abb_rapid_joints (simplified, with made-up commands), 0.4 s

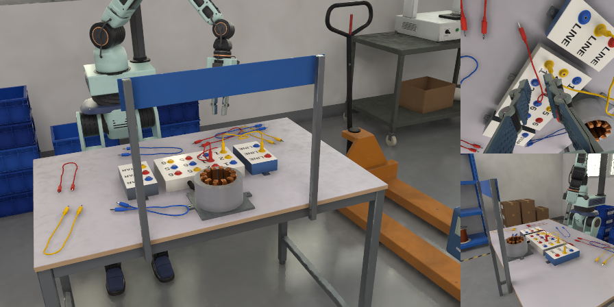R joints -50 37 -8 98 -12 44 94, 445 316 993, 17 -15 -97, 67 74 0, 24. Torso joints 450. Base. Camera 1983 -202 1546, -86 31 -41, 35 94 -3
MoveAbsJ [-50.4,37.4,-8.1,98.4,-12.0,44.3,94.4], v10, fine, tool0;
g_MoveTo 24.2;
Set_torso [450.3];
Set_base [0.0,0.0,0.0];

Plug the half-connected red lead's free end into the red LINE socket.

MoveAbsJ [-40.6,39.9,1.6,102.2,-2.4,37.5,80.7], v200, fine, tool0;
Set_base [-0.1,0.0,0.0];
